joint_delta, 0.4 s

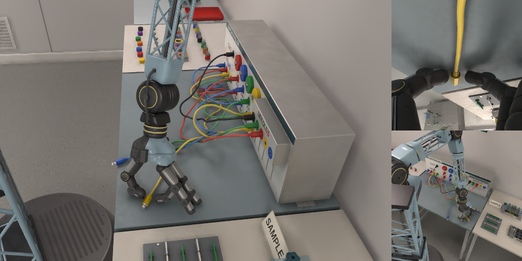R joints 30 81 -21 110 30 -7 -12, 278 -462 857, -29 -30 -91, 63 -78 5, 25, tips 0 -25 157, 30 123 158, 0 24 160, -30 125 157. Torso joints 858. Camera 35 -1026 1566, 44 65 -62, 84 -54 3

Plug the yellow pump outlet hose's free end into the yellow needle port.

R499504497496500507499489t500505501i500501499m500493500r500500500
